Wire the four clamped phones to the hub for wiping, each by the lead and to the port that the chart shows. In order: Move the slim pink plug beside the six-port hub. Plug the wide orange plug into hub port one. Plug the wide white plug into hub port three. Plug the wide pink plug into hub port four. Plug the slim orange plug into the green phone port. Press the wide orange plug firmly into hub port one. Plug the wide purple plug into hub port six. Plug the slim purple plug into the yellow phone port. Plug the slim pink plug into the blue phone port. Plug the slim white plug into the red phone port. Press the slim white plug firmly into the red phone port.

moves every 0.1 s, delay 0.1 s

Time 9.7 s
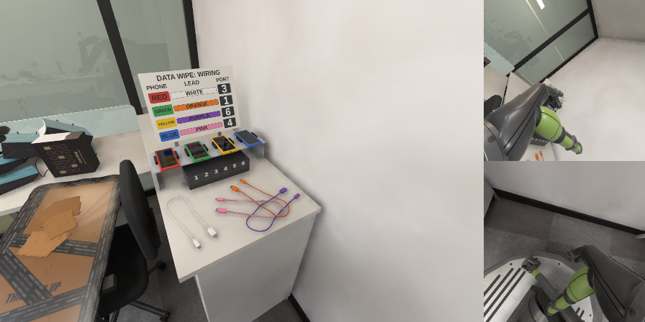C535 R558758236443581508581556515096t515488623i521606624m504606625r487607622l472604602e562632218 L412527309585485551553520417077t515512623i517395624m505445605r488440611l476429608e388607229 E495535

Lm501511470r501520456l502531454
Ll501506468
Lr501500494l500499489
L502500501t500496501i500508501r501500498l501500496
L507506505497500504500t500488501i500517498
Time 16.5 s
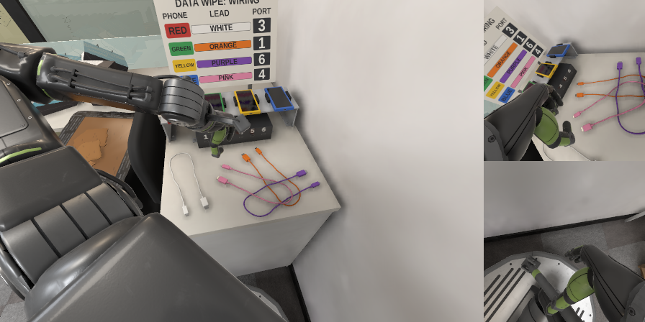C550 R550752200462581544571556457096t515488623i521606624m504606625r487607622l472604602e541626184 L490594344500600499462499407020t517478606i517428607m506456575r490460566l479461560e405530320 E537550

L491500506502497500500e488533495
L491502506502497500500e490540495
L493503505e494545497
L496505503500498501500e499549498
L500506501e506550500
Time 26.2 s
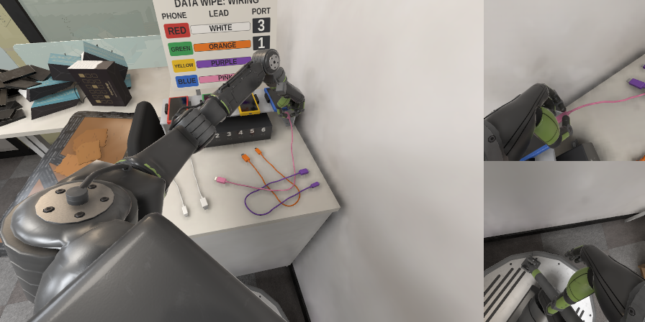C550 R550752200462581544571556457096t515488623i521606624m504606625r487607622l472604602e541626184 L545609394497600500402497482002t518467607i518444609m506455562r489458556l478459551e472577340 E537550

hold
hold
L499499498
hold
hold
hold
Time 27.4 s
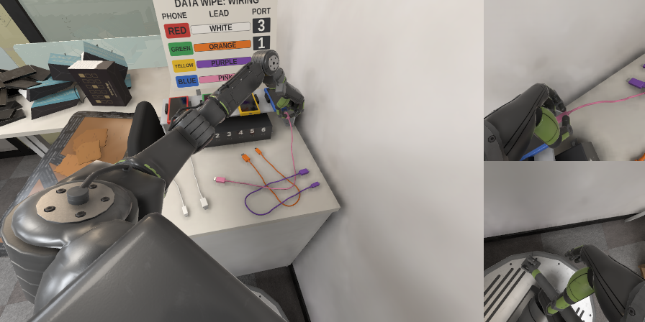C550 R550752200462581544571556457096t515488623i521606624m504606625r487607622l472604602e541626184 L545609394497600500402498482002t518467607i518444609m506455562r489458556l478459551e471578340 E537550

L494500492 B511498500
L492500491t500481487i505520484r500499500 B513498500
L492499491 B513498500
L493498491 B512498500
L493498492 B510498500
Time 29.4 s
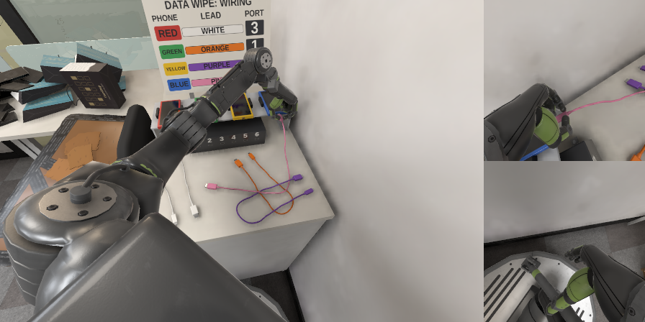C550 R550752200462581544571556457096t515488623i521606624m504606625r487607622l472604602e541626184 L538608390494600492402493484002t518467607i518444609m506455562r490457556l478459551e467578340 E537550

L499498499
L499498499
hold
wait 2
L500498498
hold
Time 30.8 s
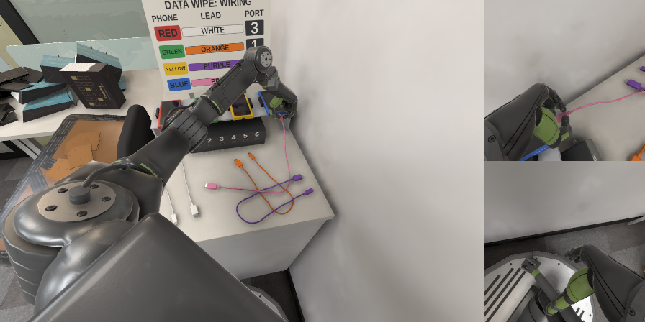C550 R550752200462581544571556457096t515488623i521606624m504606625r487607622l472604602e541626184 L538607390494600492402493483002t518467607i518444609m506455562r490457556l478459551e467578340 E537550

L500500500
L500499501
L500499500
L500499499
hold
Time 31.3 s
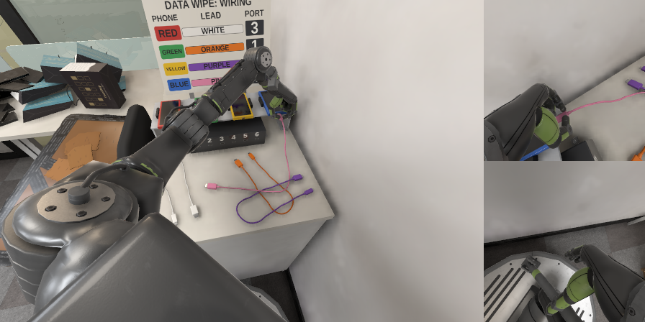C550 R550752200462581544571556457096t515488623i521606624m504606625r487607622l472604602e541626184 L538608391494599492402493483002t518467607i518444609m506455562r490457556l478459551e468577340 E537550

L500498499
hold
hold
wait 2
L499499499
hold
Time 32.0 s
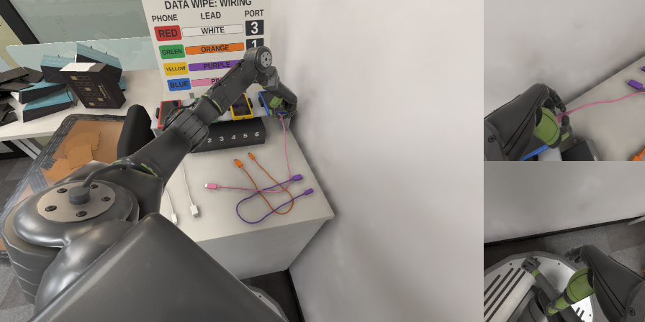C550 R550752200462581544571556457096t515488623i521606624m504606625r487607622l472604602e541626184 L538608391494599492402493483002t518467607i518444609m506455562r490457556l478459551e467577340 E537550

L499498500t500482488i505521484
hold
L499499501
L499499502
hold
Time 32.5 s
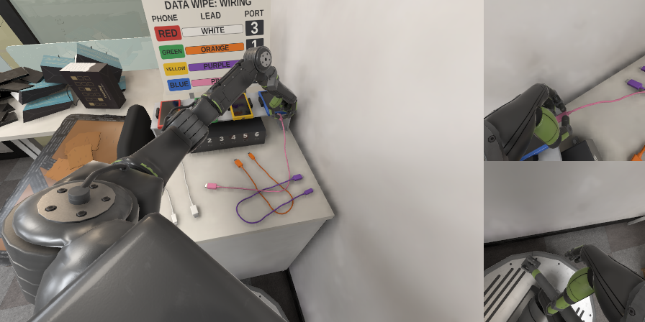C550 R550752200462581544571556457096t515488623i521606624m504606625r487607622l472604602e541626184 L538608391494599492402493483002t518467607i518444609m506455562r490457556l478459551e467577340 E537550

L498499503
L498499504
hold
L498499505
hold
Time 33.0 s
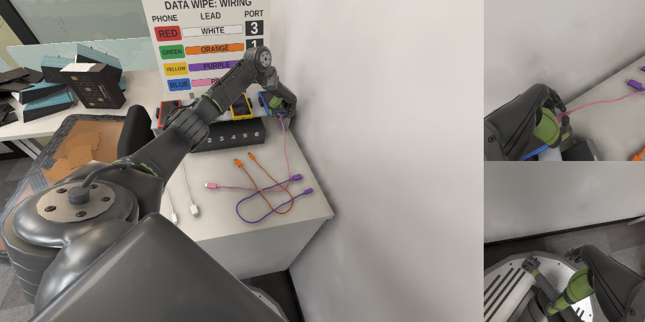C550 R550753200462581544571556457096t515488623i521606624m504606625r487607622l472604602e541626185 L538608391494599491402493483002t518467607i519444609m506455562r490457556l478459551e468577341 E537550

hold
hold
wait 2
L497499505
hold
hold
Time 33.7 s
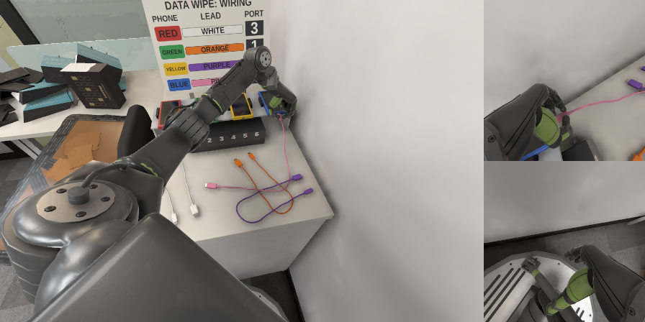C550 R550753200462581544571556457096t515488623i521606624m504606625r487607622l472604602e541626185 L538608392494599491402493483002t518467607i519444609m506455562r490457556l478459551e468577341 E537550

L497499506
L497499507
hold
L496499507t498481487
hold
L497498506
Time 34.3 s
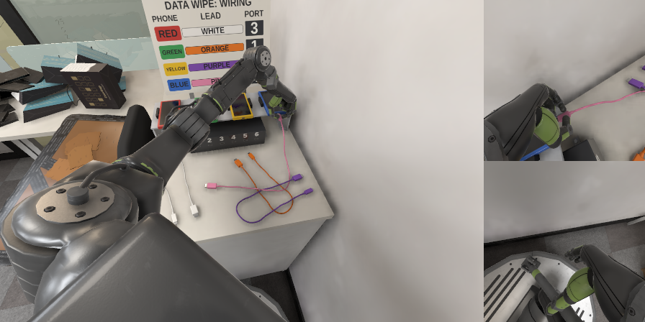C550 R550753200462581544571556457096t515488623i521606624m504606625r487607622l472604602e541626185 L537608393494599491402493483002t518467608i519444609m506455562r490457556l478459551e468577341 E537550

L497498506
L497498506
L497499505
L497499505t500480485i504518488
L497499506
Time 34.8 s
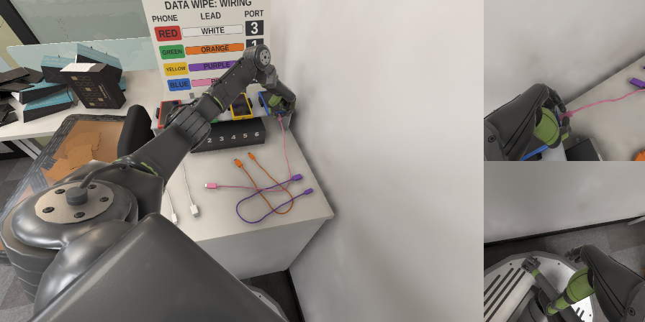C550 R550753200462581544571556457096t515488623i521606624m504606625r487607622l472604602e541626185 L537608394494599491402493483002t517468609i519446607m506455562r490457556l478459551e469576341 E537550

L499500501500500500500
L498500500
hold
Lt500479483i503516490
Li502512495
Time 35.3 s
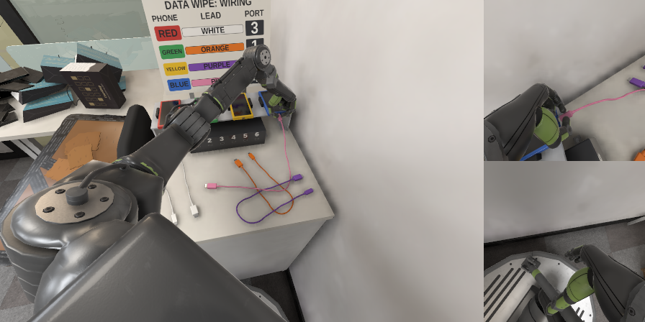C550 R550752200462581544571556457096t515488623i521606624m504606625r487607622l472604602e541626184 L537608393494599491402493483000t516464607i521456599m506455562r490457556l478459551e469576340 E537550

Lt506480489i500505503
Li500505503
L500498498t507491497i499498506m500499498r500499498l500499498
L500498497t507501501i498490508m500499500r500500499l500499499
Lm500501505r500502504l501501503
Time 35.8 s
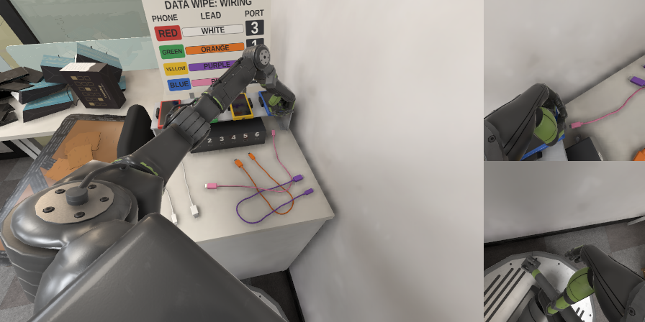C550 R550752200462581544571556457096t515488623i521606624m504606625r487607622l472604602e541626184 L537608393494599491402493483000t511459606i521459600m506455562r490457556l478458551e469576340 E537550

Lt507500500m500502509r500503507l501502506
Lm500502509r500502508l501503507
Lm500500507r500501506l501501505
Ll501501503
Lm500500503r500500502l500500502
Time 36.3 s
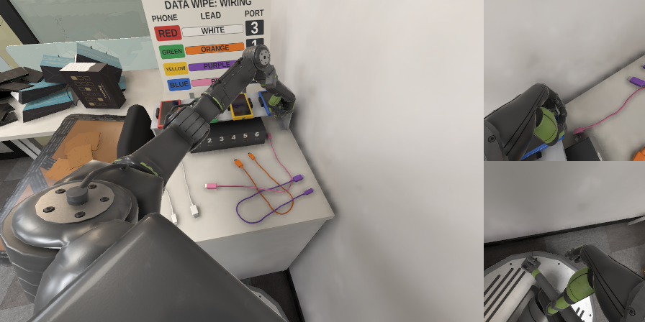C550 R550752200462581544571556457096t515488623i521606624m504606625r487607622l472604602e541626184 L537608393494599491402493483000t511460607i521457601m506457571r490460563l479461557e468576340 E537550

hold
Lm500500501r500500501l500500501
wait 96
L499491492
L498484484501499500500
L494483473504498499500
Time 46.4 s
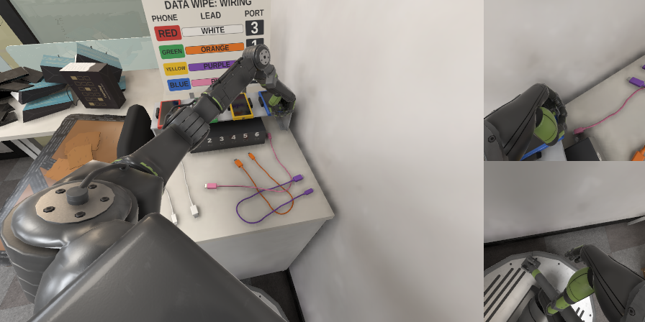C550 R550752200462581544571556457096t515488623i521606624m504606625r487607622l472604602e541626184 L537606391494599492402493483000t511460607i521457601m506457574r490460566l479461559e466577340 E537550

L489487464507496497500
L485492458509494496500
L483497455511493495500
L483501453513492494500
L483503452514492494500
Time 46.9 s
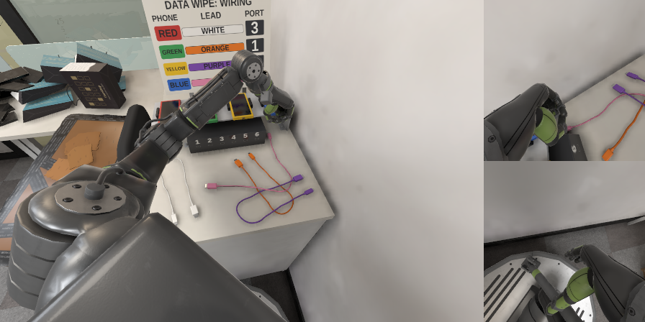C550 R550752200462581544571556457096t515488623i521606624m504606625r487607622l472604602e541626184 L531602374500600506403502474000t511460607i521457601m506457574r490460566l479461559e447586335 E537550

L486503458512493495500
L490502467509495497500
L495501480505497499500
hold
L501500499
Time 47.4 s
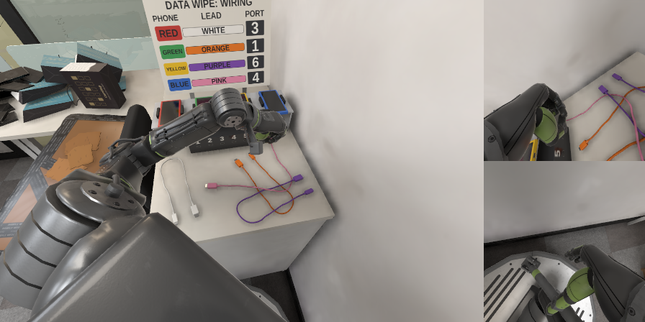C550 R550752200462581544571556457096t515488623i521606624m504606625r487607622l472604602e541626184 L525603356507596526408516464000t511460607i521457601m506457574r490460566l479461559e431592326 E537550

hold
hold
L500499499
Li498492507
Lt506504504i497485514
Lt502516513i495469523
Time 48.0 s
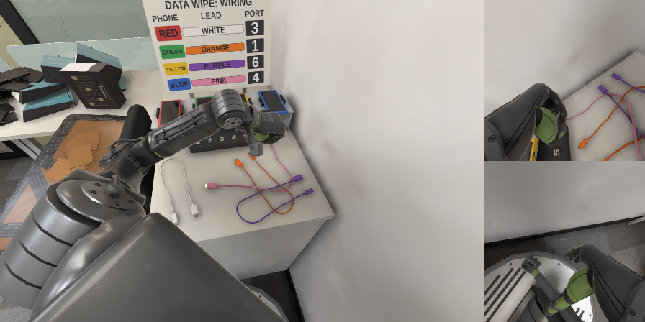C550 R550752200462581544571556457096t515488623i521606624m504606625r487607622l472604602e541626184 L524603356506596526408515464000t511460607i521457601m506457574r490460566l479461559e430592326 E537550

Lt507538517i493454524
Lt502542512i497454510
Lt499532504i499469501
Lt500517499
Lt500508499i501492498
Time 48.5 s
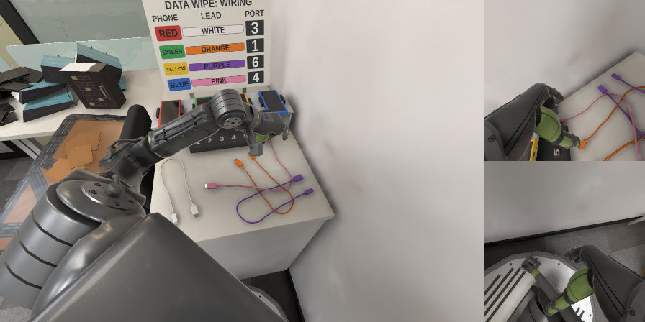C550 R550752200462581544571556457096t515488623i521606624m504606625r487607622l472604602e541626184 L524603356506596526408515464064t514506624i515398625m506457574r490460566l479461559e430592326 E537550

Lt500506499i500496499
Lt500503499
hold
Lt500492501i500504501
L497502500t500483501i500512501
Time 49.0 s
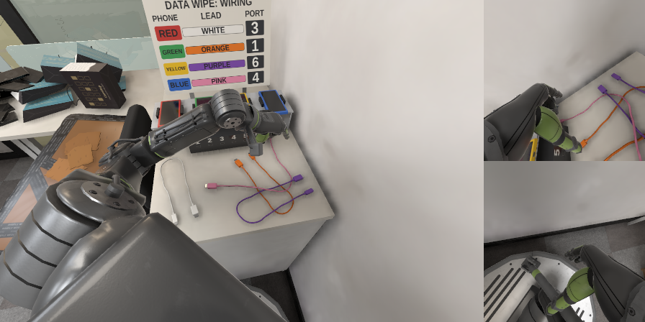C550 R550752200462581544571556457096t515488623i521606624m504606625r487607622l472604602e541626184 L524603356506596526408515464069t515510623i515396624m506457574r490460566l479461559e430592326 E537550

L493504500i500512501
L487507501t500487500i500510500
L483509502500498501500t500486500i500510500
L482510502500496503500t500485500i500512500
L483510502501495504500t500486500i500511500
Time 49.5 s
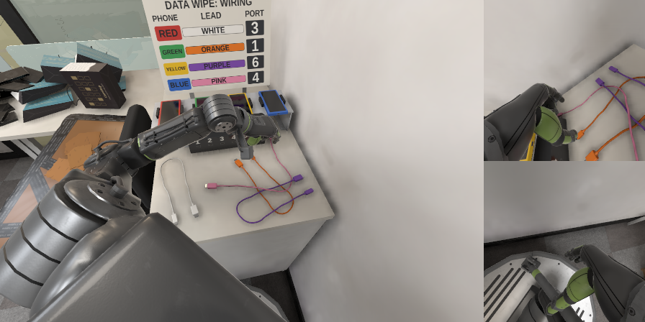C550 R550752200462581544571556457096t515488623i521606624m504606625r487607622l472604602e541626184 L517608357504597526409514462035t515486624i515415626m506457574r490460566l479461559e423590322 E537550

L483512502501495505500t500497500i500511500
L483512502500494505500t500499500i500506500
L484512503500494505500t500499500i500506500
L485513502500494505500i500504500
L486515502499493505500t500499500
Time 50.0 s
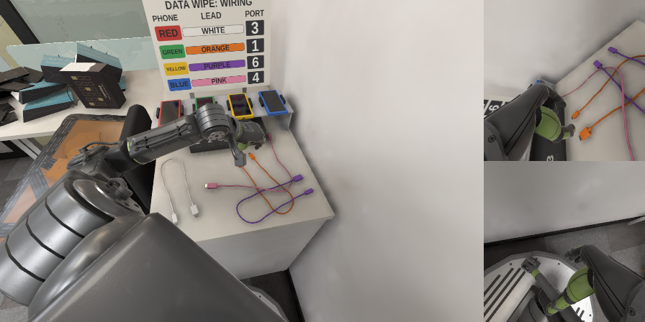C550 R550752200462581544571556457096t515488623i521606624m504606625r487607622l472604602e541626184 L508614358494596526412507453024t515480624i515426626m506457574r490460566l479461559e418588320 E537550

L487516502499493505500t501489498i501513497m500500498r500500499l500500499
L489518502500494505500t500497499i500505499m500499500r500500501l501500500
L492519501500496504500t500500501i500499500m500500501
L496517500t499504501r500500501l500500501
L498512500500499501500
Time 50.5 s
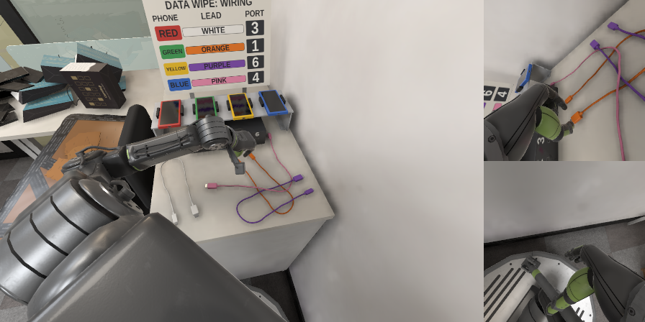C550 R550752200462581544571556457096t515488623i521606624m504606625r487607622l472604602e541626184 L501624359484596524417500444017t515476624i516432625m506456574r490460566l479461559e416589317 E537550

L500506500t500501500
hold
hold
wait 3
L501500500
L502500501
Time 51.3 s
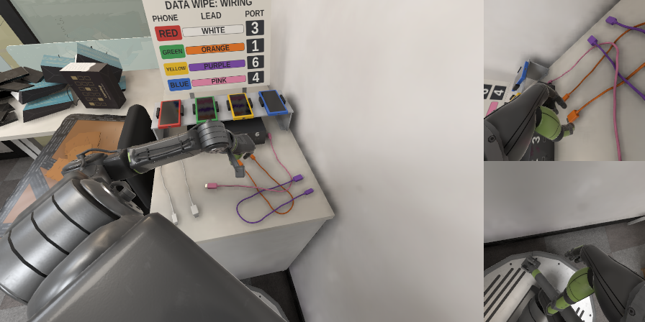C550 R550752200462581544571556457096t515488623i521606624m504606625r487607622l472604602e541626184 L501626359483596524417499444020t515478624i516429625m506457574r490460566l478461560e415590316 E537550

hold
hold
hold
L500503500499500500500t500496500i500502500
L500507500499501499500t501487498i501511498m500500498r500500498l501500498
L501510500499501499500t500494499i500505499m500500499r500500499l501500500
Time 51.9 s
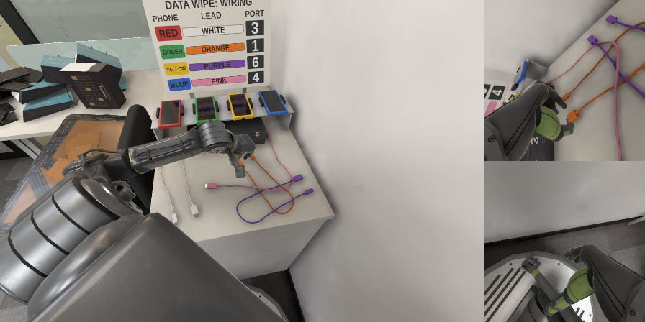C550 R550752200462581544571556457096t515488623i521606624m504606625r487607622l472604602e541626184 L501628360484596523417499444014t515474624i516432625m506457574r490460566l478461560e415590316 E537550

L501510500t501486496i501514496m500500497r500500497l501500498
L501509500t500506501i499495501m500500501r500500501l500500501
L501506500
L501505499t500509502i499491502
Li499496501
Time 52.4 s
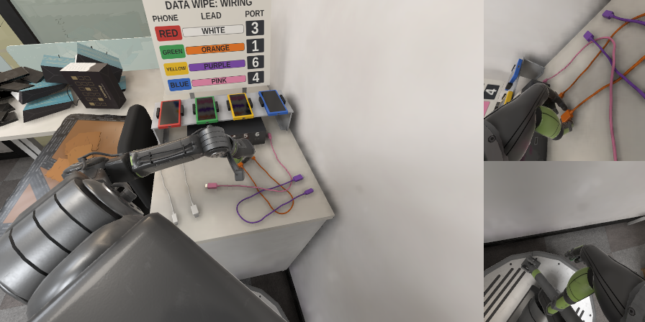C550 R550752200462581544571556457096t515488623i521606624m504606625r487607622l472604602e541626184 L501632360484596523417500444012t515473624i515434625m506457574r490460566l479461560e415592315 E537550

hold
Li499497501
L500502500t500496501i500502501
Lt500496500i500504500
Lt500495500i500505500
Lt501494500i501507500
hold
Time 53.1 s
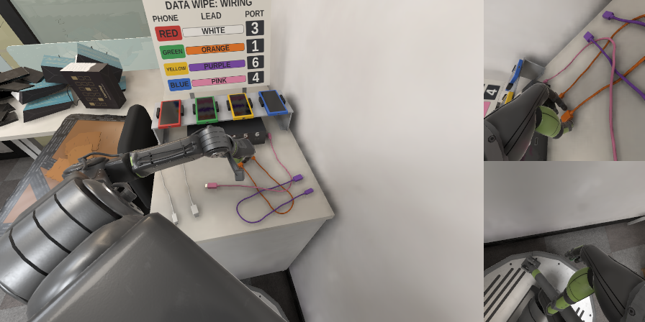C550 R550752200462581544571556457096t515488623i521606624m504606625r487607622l472604602e541626185 L501632360485596523417500445011t514471625i515434626m506457574r490460566l479461560e415592315 E537550

Lt500495500i501507500
L499503499499500501500t500494499i501509499
Lt501493498i502510497
Lt502480493i504523491m500500498r500500498l500500498
Lt504468485i507534482m500500497r500500497l501500497
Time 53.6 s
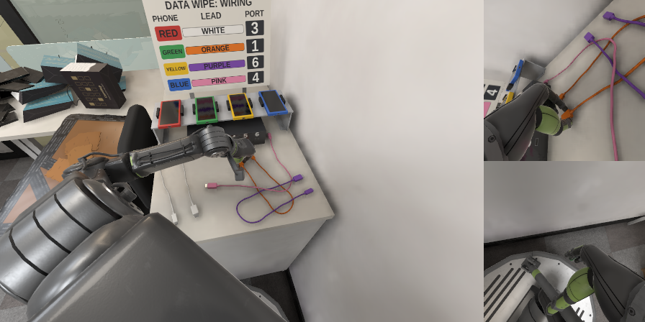C550 R550752200462581544571556457096t515488623i521606624m504606625r487607622l472604602e541626185 L501632360485596523417500445005t515467625i515438627m506457574r490460566l479461560e415592315 E537550

Lt505464482i508537480
L499503499m500500497r500500497l501499497
Lm500500497r500500497
Lm500500497l500500498
L499504499m500500497r500500497l500500498
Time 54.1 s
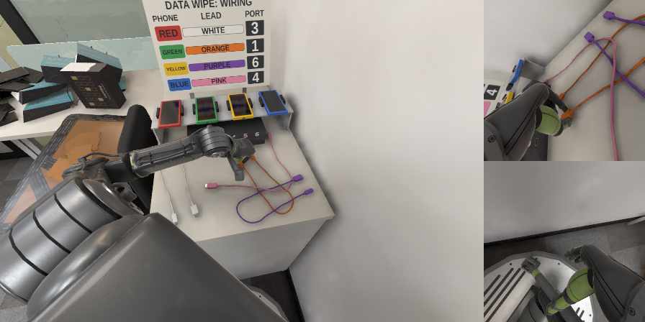C550 R550752200462581544571556457096t515488623i521606624m504606625r487607622l472604602e541626184 L501632360485596523417500445002t515465624i515439626m507456569r490460561l479460555e415592315 E537550

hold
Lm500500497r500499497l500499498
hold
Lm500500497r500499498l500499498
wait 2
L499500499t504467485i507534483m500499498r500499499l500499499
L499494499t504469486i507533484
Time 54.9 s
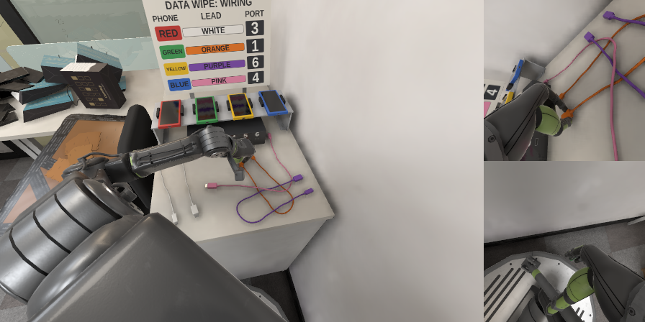C550 R550752200462581544571556457096t515488623i521606624m504606625r487607622l472604602e541626184 L501632360485596523417500445003t515465624i515439626m507456564r490459557l478459551e415592315 E537550

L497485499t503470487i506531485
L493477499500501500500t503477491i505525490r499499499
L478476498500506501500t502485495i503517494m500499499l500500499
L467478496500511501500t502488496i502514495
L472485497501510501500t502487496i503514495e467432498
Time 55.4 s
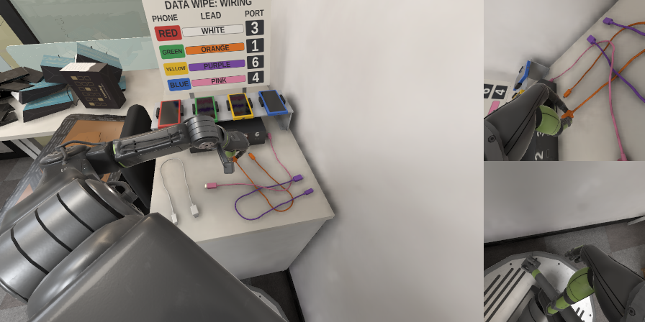C550 R550752200462581544571556457096t515488623i521606624m504606625r487607622l472604602e541626184 L492622359485596524413499451002t515465624i516441626m507454562r490457556l478458550e404575315 E537550

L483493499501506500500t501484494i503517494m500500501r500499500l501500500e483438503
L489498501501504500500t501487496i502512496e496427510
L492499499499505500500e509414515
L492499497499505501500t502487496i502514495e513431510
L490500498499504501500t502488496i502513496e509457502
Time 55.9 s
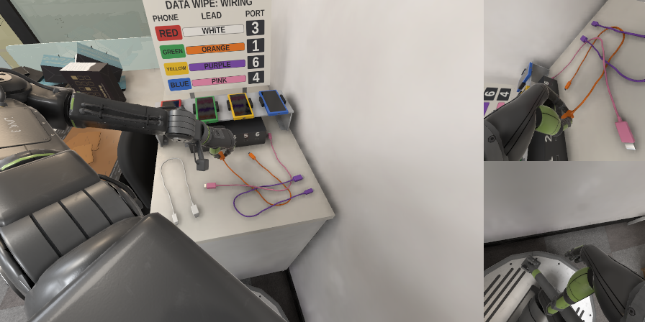C550 R550752200462581544571556457096t515488623i521606624m504606625r487607622l472604602e542626184 L484620359487596526409499460002t515465624i516441626m507454563r490457556l478458550e402543319 E537550

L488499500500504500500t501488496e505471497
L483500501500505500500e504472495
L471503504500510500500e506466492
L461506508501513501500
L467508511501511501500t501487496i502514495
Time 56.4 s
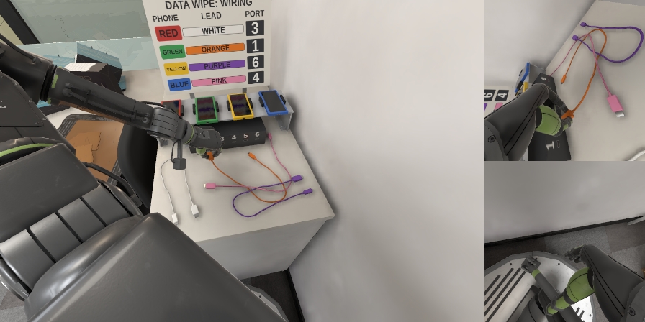C550 R550752200462581544571556457096t515488623i521606624m504606625r487607622l472604602e542626184 L473621360491595528404499472002t516465624i516440626m507454563r490457556l478458550e406524317 E537550

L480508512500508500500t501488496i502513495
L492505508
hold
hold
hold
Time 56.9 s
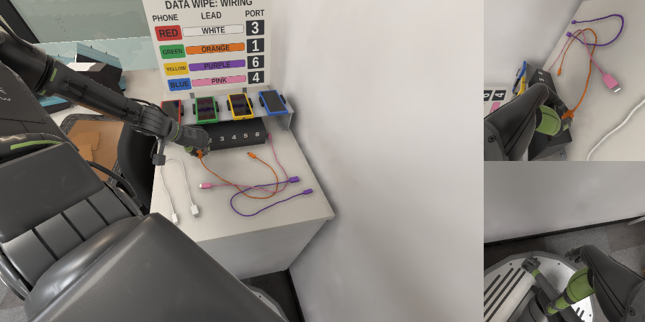C550 R550752200462581544571556457096t515488623i521606624m504606625r487607622l472604602e542626184 L465624364493595529402499482003t516465624i516441625m507454563r490457556l478458550e409518317 E537550

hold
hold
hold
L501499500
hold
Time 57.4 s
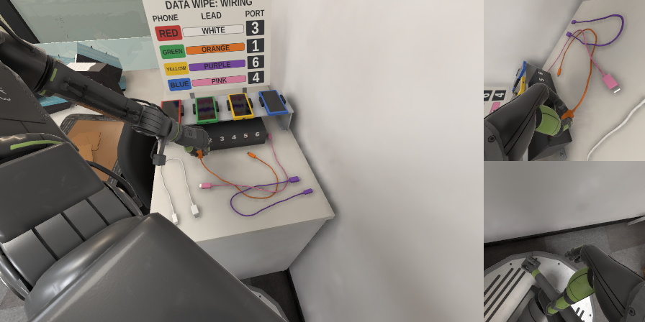C550 R550752200462582544571556457096t515488623i521606624m504606625r487607622l472604602e542626184 L465624364493595529402499481003t515466624i516441625m507454563r490457556l478458550e409518318 E537550

hold
hold
hold
hold
hold
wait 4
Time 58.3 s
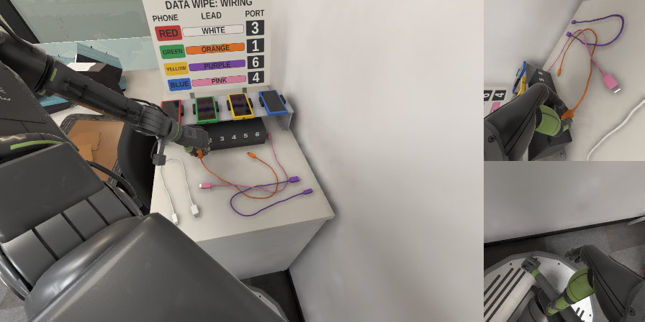C550 R550752200462581544571556457096t515488623i521606624m504606625r487607622l472604602e542626184 L465624364493595529402499481005t515467624i516440626m507454563r490457556l478458550e409518318 E537550

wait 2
L500498503498503499500
L499497507496506498500
L499497509496506498500
L500497507497505498500
L500498504
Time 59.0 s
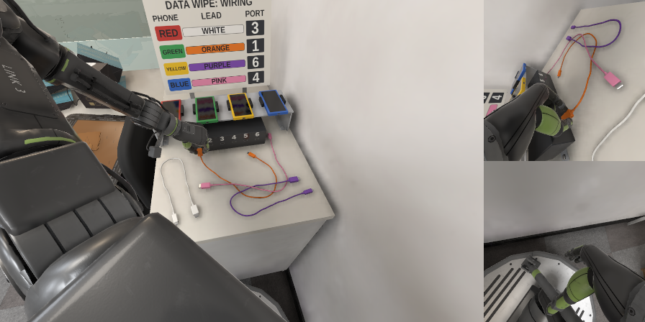C550 R550752200462581544571556457096t515488623i521606624m504606625r487607622l472604602e541626184 L464623367498597525401501490005t515467625i515440626m507454563r490457556l478458550e416514322 E537550

hold
L500499499
hold
hold
hold
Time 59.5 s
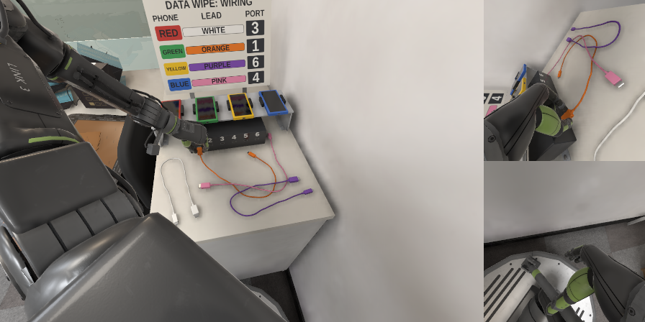C550 R550752200462581544571556457096t515488623i521606624m504606625r487607622l472604602e542626184 L464623368499597525401501490005t515467625i515440626m507454563r490457556l478458550e417514322 E537550

hold
hold
hold
hold
hold
hold
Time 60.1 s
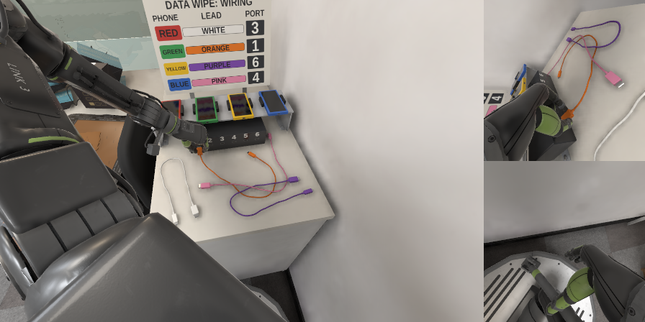C550 R550752200462581544571556457096t515488623i521606624m504606625r487607622l472604602e542626184 L464623367498597525401501490005t515467625i515440626m507454563r490457556l478458550e417514322 E537550

hold
hold
Lt503485495i502513496
hold
hold
hold
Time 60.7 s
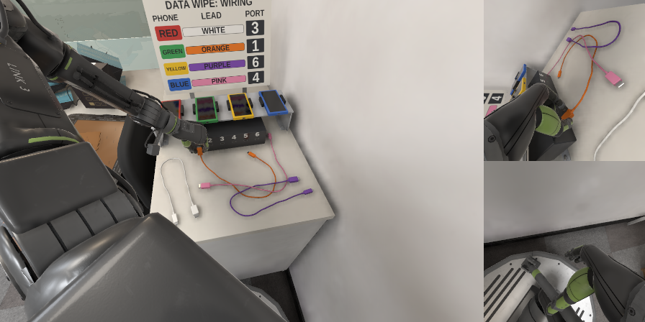C550 R550752200462581544571556457096t515488623i521606624m504606625r487607622l472604602e542626184 L464623367498597525401501490005t516467624i515439626m507454563r490457556l478458550e417514322 E537550

L500499500499501500500
L499500501498502499500
L499500501498503499500
L499500501499503499500
L499500502
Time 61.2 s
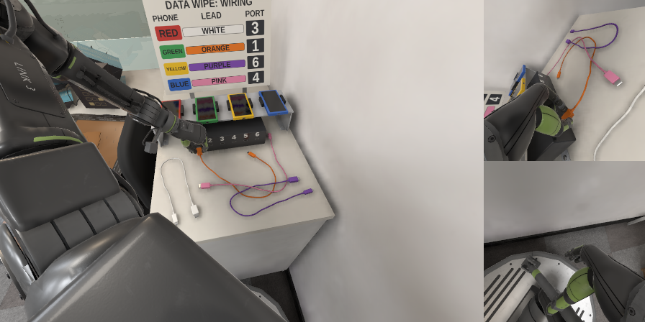C550 R550752200462582544571556457096t515488623i521606624m504606625r487607622l472604602e542626184 L463623368500597522400502493005t516467624i515439626m507454563r490457556l478458550e418514323 E537550

L499501501
L500501501
hold
L501500501
L501500501
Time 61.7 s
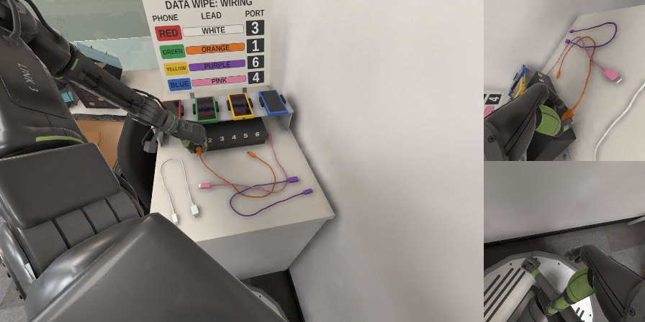C550 R550752200462581544571556457096t515488623i521606624m504606625r487607622l472604602e542626184 L463624369501597522400502494005t516467624i515439626m507454563r490457556l478458550e418515324 E537550

L500500501t500485496
L500500501
L501500501
L501500501
L500500502
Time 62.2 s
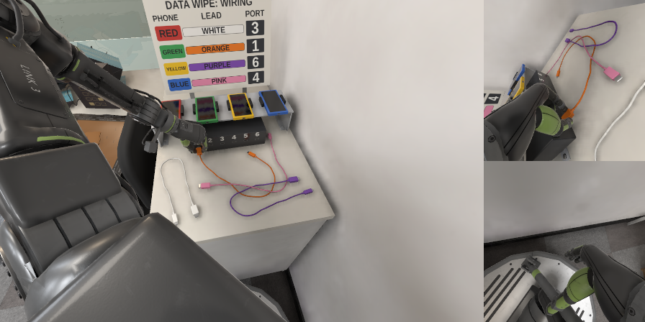C550 R550752200462581544571556457096t515488623i521606624m504606625r487607622l472604602e542626184 L463625369501597522400502494005t516467625i515439626m507454563r490457556l478458550e418515324 E537550

L501499500t501484495i503516495
Lt501483494i503517494
hold
hold
hold
hold
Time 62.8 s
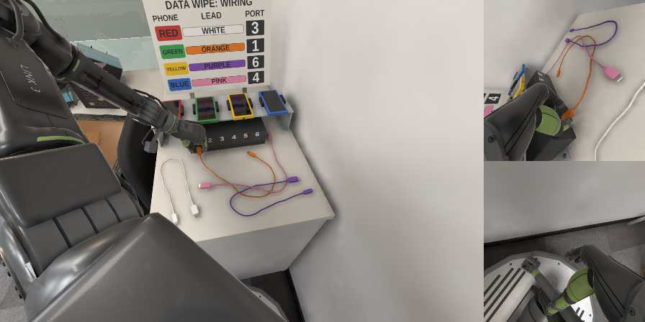C550 R550752200462581544571556457096t515488623i521606624m504606625r487607622l472604602e542626184 L463625369501597522400502494005t516467625i516439626m507454563r490457556l478458550e418515324 E537550

Lt500484494
L500499500t501482494i503518494
hold
L500498501
Li502519493
L500499502t501480493i502521492
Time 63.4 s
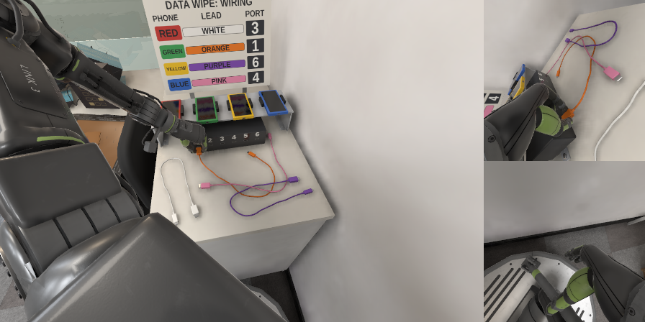C550 R550752200462581544571556457096t515488623i521606624m504606625r487607622l472604602e542626184 L462625369501597522400502494005t516466624i516439626m507454563r490457556l478458550e418515324 E537550

Lt502476491i504524490
Lt502473489i505527488
L499500503t503470487i506530486
Lt503467484i506533483
L499499503t504464482i507536481
